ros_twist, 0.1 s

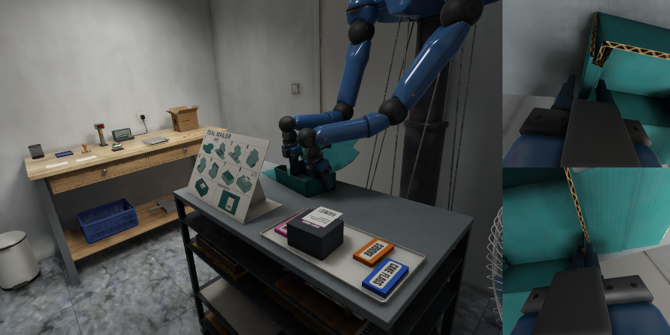R 465 -210 36, -16 -2 -99, 10 -100 0, 6. L 462 4 34, -38 -2 -92, 6 -100 0, 42. Base. Camera 1144 865 500, -37 -87 -33, -90 42 -9

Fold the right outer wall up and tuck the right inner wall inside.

right_twist: {linear: {x: 0.000, y: 0.000, z: 0.000}, angular: {x: 0.00, y: 0.00, z: 0.00}}
right_gripper: {position: 0.000}
left_twist: {linear: {x: -0.006, y: 0.007, z: -0.018}, angular: {x: -0.01, y: 0.07, z: 0.00}}
left_gripper: {position: 0.002}
cmd_vel: {linear: {x: 0.000, y: 0.000}, angular: {z: 0.00}}
